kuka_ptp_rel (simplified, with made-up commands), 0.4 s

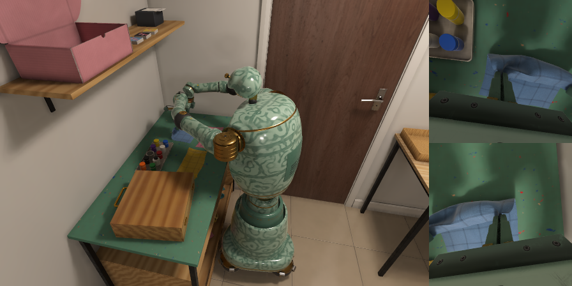R joints 100 17 -95 47 -116 86 -15, 709 -177 860, 19 6 -98, 34 -94 1, 3. L joints 101 -8 -98 42 112 -95 101, 648 -21 861, 19 6 -98, 36 -93 1, 3. Torso joints 234. Base. Camera -358 926 1750, 48 -64 -60, -81 -59 -2

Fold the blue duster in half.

R: PTP_REL {A1 0.01, A2 0.09, A3 0.01, A4 -0.10, A5 0.05, A6 0.00, A7 -0.20}
R: GRIP(5.9)
L: GRIP(4.8)
